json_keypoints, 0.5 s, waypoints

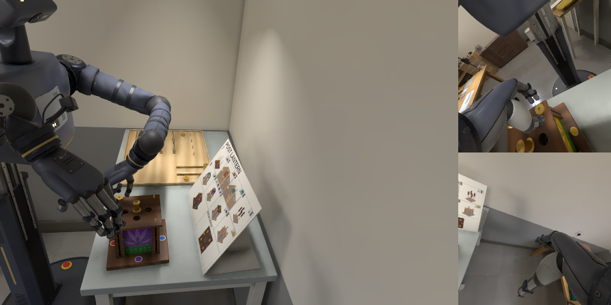R 400 -421 417, 0 0 -100, 97 -26 0, 96, tips 15 -12 123, 21 106 124, 4 106 125, -13 107 122, -28 104 102. L 321 -72 182, 0 1 -100, 96 29 0, 34, tips 15 -22 124, 24 -71 125, 6 -71 125, -10 -40 66, -21 -39 59. Base. Camera 614 -836 817, 5 87 -50, 99 1 11
{"right": {"points": [399.7, -420.8, 537.1, 343.9, -405.5, 417.0, 455.9, -435.5, 417.2], "thumb": [15.0, -12.1, 123.1], "index": [21.1, 105.7, 124.2], "middle": [4.0, 106.3, 125.3], "ring": [-12.5, 106.7, 121.6], "little": [-28.1, 104.4, 102.2]}, "left": {"points": [321.3, -73.0, 302.1, 346.5, -64.7, 182.0, 295.0, -80.1, 182.1], "thumb": [15.4, -22.4, 124.5], "index": [23.9, -70.9, 125.1], "middle": [6.5, -71.4, 125.0], "ring": [-9.7, -40.1, 65.9], "little": [-21.4, -39.3, 59.5]}, "base": [0.0, 0.0, 0.000]}

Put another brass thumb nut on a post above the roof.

{"right": {"points": [399.4, -420.8, 537.2, 343.6, -405.5, 417.1, 455.7, -435.5, 417.3], "thumb": [14.9, -12.0, 123.1]}, "left": {"points": [351.8, -11.0, 337.8, 377.9, -1.2, 217.9, 326.4, -19.6, 217.7], "thumb": [15.4, -21.7, 124.5], "index": [23.9, -71.3, 125.0], "middle": [6.4, -71.8, 124.9], "little": [-21.3, -39.3, 59.1]}, "base": [0.2, 0.0, 0.000]}
